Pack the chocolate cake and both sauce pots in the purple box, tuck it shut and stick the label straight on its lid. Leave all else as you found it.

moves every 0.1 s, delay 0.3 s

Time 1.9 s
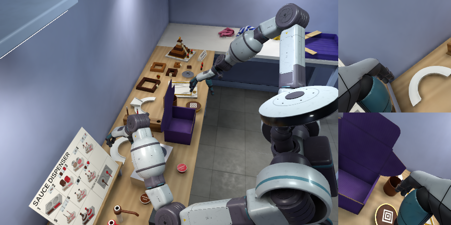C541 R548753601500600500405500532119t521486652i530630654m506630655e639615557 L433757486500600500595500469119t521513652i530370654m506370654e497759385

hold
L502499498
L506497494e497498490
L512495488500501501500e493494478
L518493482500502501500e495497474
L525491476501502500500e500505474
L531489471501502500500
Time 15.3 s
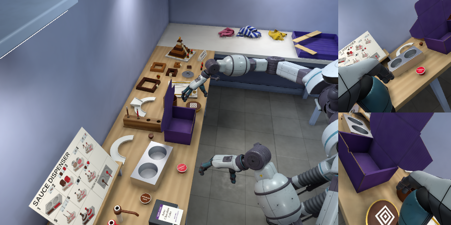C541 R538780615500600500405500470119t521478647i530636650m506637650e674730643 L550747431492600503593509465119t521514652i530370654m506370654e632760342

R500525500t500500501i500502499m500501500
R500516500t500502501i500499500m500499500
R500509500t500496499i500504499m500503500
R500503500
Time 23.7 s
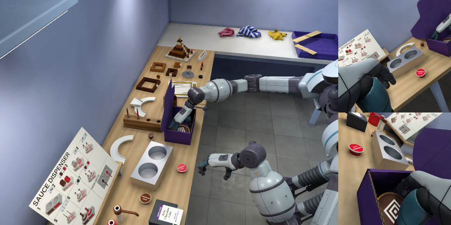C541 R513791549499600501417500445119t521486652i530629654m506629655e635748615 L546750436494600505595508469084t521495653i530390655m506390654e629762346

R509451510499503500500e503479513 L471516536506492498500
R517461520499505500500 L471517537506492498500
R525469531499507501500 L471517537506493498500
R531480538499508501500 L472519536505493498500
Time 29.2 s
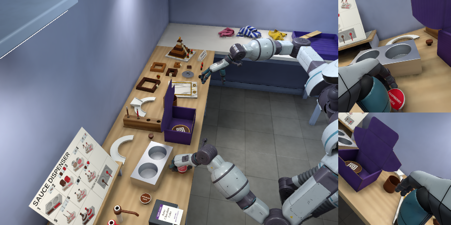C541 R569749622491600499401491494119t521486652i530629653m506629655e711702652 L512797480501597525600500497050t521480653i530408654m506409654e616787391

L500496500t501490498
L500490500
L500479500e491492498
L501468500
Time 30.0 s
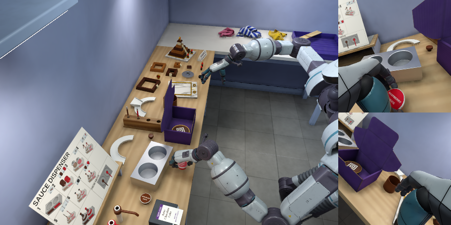C541 R569749622491600499401491494119t521486652i530629653m506629655e711702652 L512786480500597526600500497049t521479653i530409654m506410654e613784391

L504469536500514499500
L506479544500517499500
L507488549500517500500
L508495552501517500500
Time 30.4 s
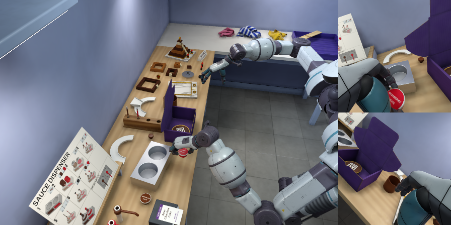C541 R569749622491600500401491494119t521486652i530629653m506629655e711702652 L513767488503597525599500486049t521479653i530409654m506410654e603777396

R500500500 L508500553501517500500
L507500553500517500500e487490530
L507500553500517500500
L507500553501517500500
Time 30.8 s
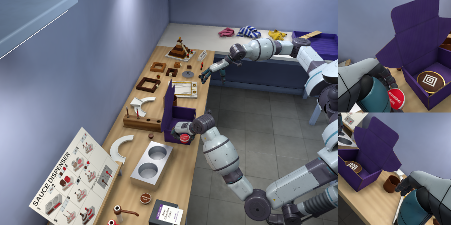C541 R569749622491600500401491494119t521486652i530629653m506629655e711702652 L516763509510597523592500461049t521479653i530409654m506410654e595772408

L508500555501517500500e487483530
L508499554501517500500e484476526
L508499553501517500500e487478531
L508502553501517500500
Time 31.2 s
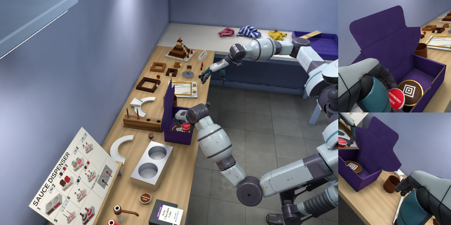C541 R569749622491600500401491494119t521486652i530629653m506629655e711702652 L519763532516597519578499438049t521479653i530409654m506410654e589767423

L507504553501516501500
L507505549501515501500
R500500500 L506505538501512500500
L504505525501508500500
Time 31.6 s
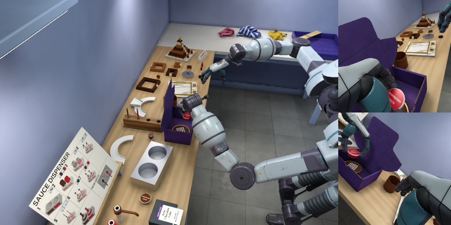C541 R569749622491600500401491494119t521486652i530629653m506629655e711702652 L522764556521597514560499420049t521479653i530409654m506410654e583757437

L501502511
hold
L499500499500500500500
hold
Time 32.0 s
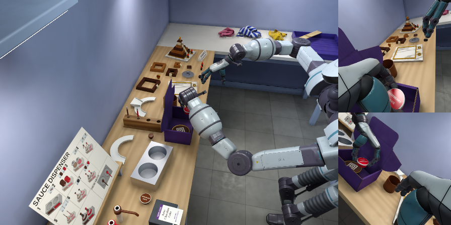C541 R569750622491600499401491494119t521486652i530629653m506629655e711702652 L524766571523597511546500411049t521479653i530409654m506410654e582752452

L500500501
hold
hold
L500507499
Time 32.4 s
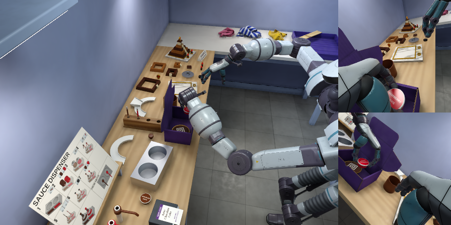C541 R569749622491600499401491494119t521486652i530629653m506629655e711702652 L524766570523597511546499411049t521479653i530409654m506410654e582751453

L500517499
L500529500501500500500
L499535500
L499539499
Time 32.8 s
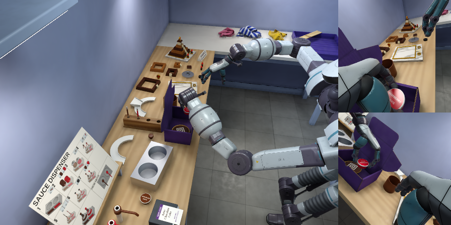C541 R569749622491600499401491494119t521486652i530629653m506629655e711702652 L524768570523597511546500411049t521479653i530409654m506410654e582752453

L500537500
L501533500500499501500
L500529500
L500522500
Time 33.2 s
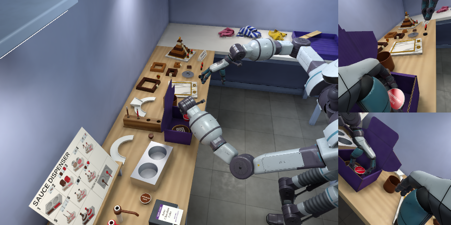C541 R569749622491600499401491494119t521486652i530629653m506629655e711702652 L523783570523597512546500411049t521479653i530409654m506410654e586758452

L500516500
L500510500
L500506500
hold
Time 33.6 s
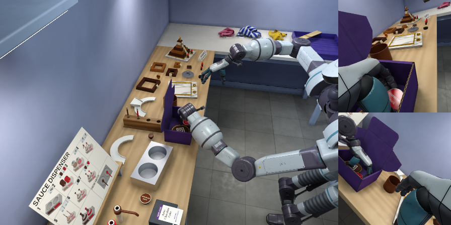C541 R569749622491600499401491494119t521486652i530629653m506629655e711702652 L524794570522597512547500412049t521479653i530409654m506410654e589763452

hold
L500501500t500493500i500505500m500502500
Lt500498500i500502500m500501500e498498498
Lt500501500i500499500m500499500
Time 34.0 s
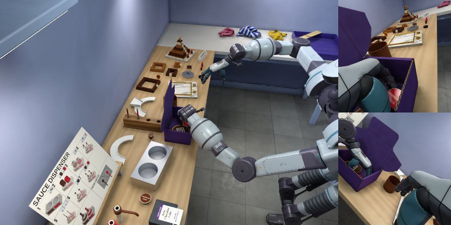C541 R569749622491600499401491494119t521486652i530629653m506629655e711702652 L523797570522597512547501412049t521479653i530409654m506410654e590764452

hold
Lt500501500i500499500m500499500
Li500499500m500499500
Lt500503500i500497500m500497500
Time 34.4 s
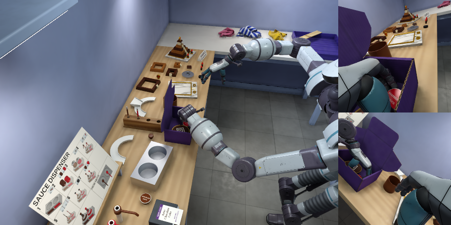C541 R569749622491600499401491494119t521486652i530629653m506629655e711702652 L523797570522597512547500412051t521480653i530408655m506409654e589764452

Lt500507500i500492500m500491500
Li500492500m500491500
Lt500503500
Lt500499500
hold
L500499500
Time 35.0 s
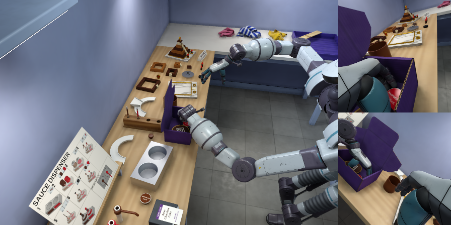C541 R569749622491600499401491494119t521486652i530629653m506629655e711702652 L523797570522597512547501412065t521486653i530401655m505401655e589764452

L500495500
L500490500
L500479500
L500467500
L500456500
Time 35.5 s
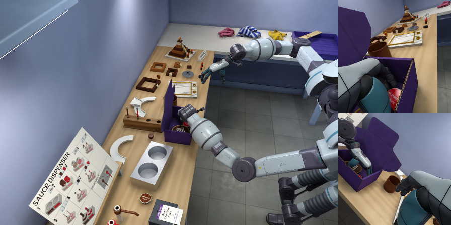C541 R569749622491600499401491494119t521486652i530629653m506629655e711702652 L523796570522597512547501412066t521486653i530399655m505399655e589764451

L500452498
L499453492500498500500
L499460483500495499500
L497471469500492499500
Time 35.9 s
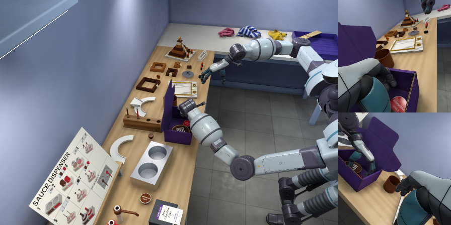C541 R569749622491600499401491494119t521486652i530629653m506629655e711702652 L523783570522597512547501412066t521485653i530399655m505399655e586759452

L495482456500489500500e497507462
L495493449500486499500e501512455
L495497447500485499500
L495500447500486499500
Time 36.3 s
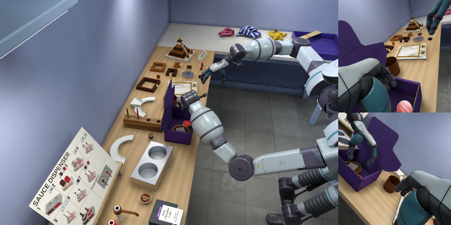C541 R569750622491600499401491494119t521486652i530629653m506629655e711702652 L523765563521597514553501415066t521485653i530399655m505399655e583756446

L494501447500486499500
L493501447500486499500
L491501448499486500500
L486500450499486500500
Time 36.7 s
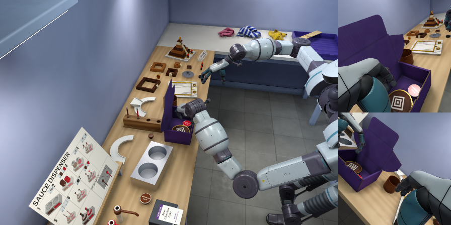C541 R569749622491600499401491494119t521486652i530629653m506629655e711702652 L521763540517597519570501429066t521485653i530399655m505399655e585762426

L481501452499486499500
L476500453500486499500
L474501454500485500500
L474500454499485500500
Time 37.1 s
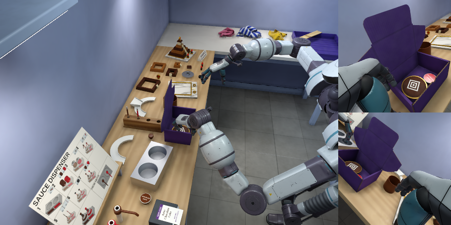C541 R569749622491600499401491494119t521486652i530629653m506629655e711702652 L517763518513597522584501445066t521485653i530399655m505399655e590766410

L474500454499486500500
L473501454500486500500e503495478
L473501454500485500500
L474500454499485500500
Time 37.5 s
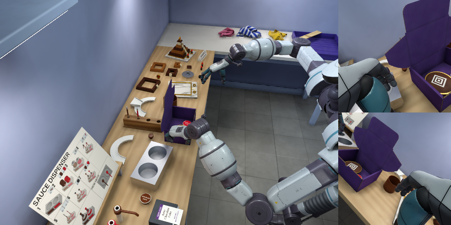C541 R569749622491600499401491494119t521486652i530629653m506629655e711702652 L507763497509597525594501465066t521485653i530399655m505399655e593766399

L474500455499486500500
L474500455500486500500
L474500455500485501500
L474500454499485501500
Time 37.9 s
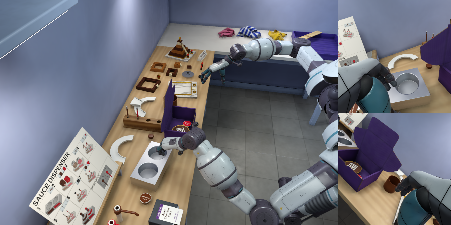C541 R569749622491600499401491494119t521486652i530629653m506629655e711702652 L495763477503597526599500487066t521485653i530399655m505399655e595764390

L474500455499486500500e499492488
L473501455500486500500e498491489
L474503456500485500500e499493492
L476509459499485501500e501496494
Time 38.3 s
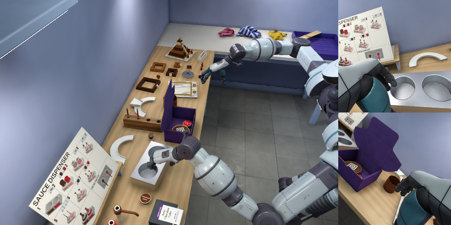C541 R569749622491600499401491494119t521486652i530629653m506629655e711702652 L484763457498596526600500508066t521485653i530399655m505399655e596763385

L478514462499487501500
L483515471500490500500
L489512481500493500500
L495507492499496501500
